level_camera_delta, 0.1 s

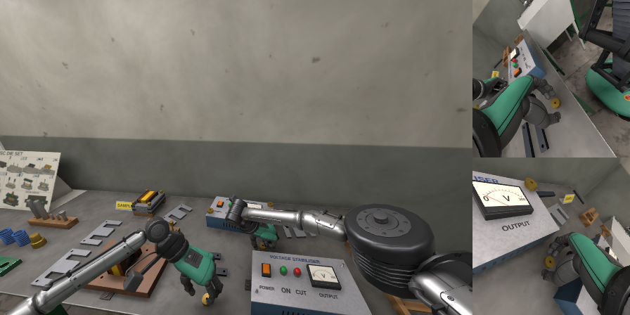R 95 526 424, 1 100 0, 95 0 30, 37, tips 15 21 124, 24 72 125, 6 72 125, -10 40 66, -21 39 60. L -99 500 255, -1 100 0, -98 -1 21, 37, tips 15 -21 124, 23 -73 125, 6 -73 125, -10 -40 66, -21 -39 60. Base. Camera 543, 0 38 93, 100 1 0

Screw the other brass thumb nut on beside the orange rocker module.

R500500500500500500501t500500500i500500500m500500500r500500500l501500500 L511515500500500500500t500500500i500499500m500500500r500500500l500500501 B500500500
